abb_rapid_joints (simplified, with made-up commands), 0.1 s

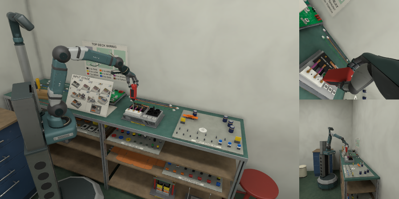R joints -3 7 104 30 -34, 603 24 289, 14 -33 -94, 87 49 -4, 38, tips 20 17 124, 24 68 126, 6 72 125. Torso joints 608. Base. Camera 14 -1179 867, 46 76 -45, 86 -50 4
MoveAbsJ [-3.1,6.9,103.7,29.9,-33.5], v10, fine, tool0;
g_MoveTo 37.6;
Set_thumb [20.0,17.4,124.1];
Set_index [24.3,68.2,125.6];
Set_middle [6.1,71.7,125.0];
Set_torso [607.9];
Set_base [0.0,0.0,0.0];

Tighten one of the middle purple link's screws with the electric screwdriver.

MoveAbsJ [-3.1,6.9,103.6,30.0,-33.5], v10, fine, tool0;
g_MoveTo 23.0;
Set_thumb [20.7,57.6,109.5];
Set_index [21.0,47.6,118.6];
Set_middle [5.2,53.8,118.0];
Set_base [-0.1,0.0,0.0];
